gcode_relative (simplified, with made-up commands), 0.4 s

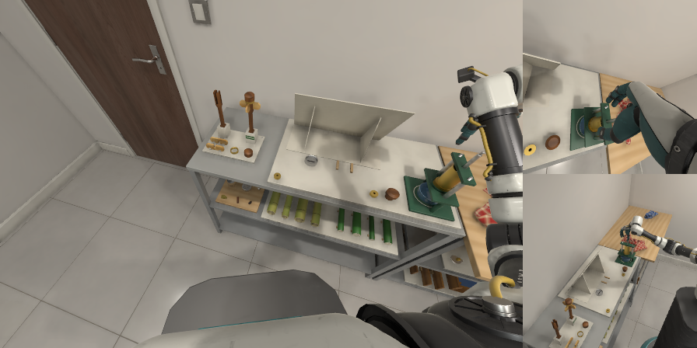R 448 -636 314, -4 -1 -100, 58 -81 -1, 52, tips 15 13 125, 23 81 126, 6 80 125, -10 40 66, -22 39 60. Base. Camera 69 -14 705, 60 -6 -79, -10 -99 0

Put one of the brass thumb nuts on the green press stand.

G91 G1 X21.2 Y45.0 Z-10.0 A-1.3 B1.4 C16.5 S52.3
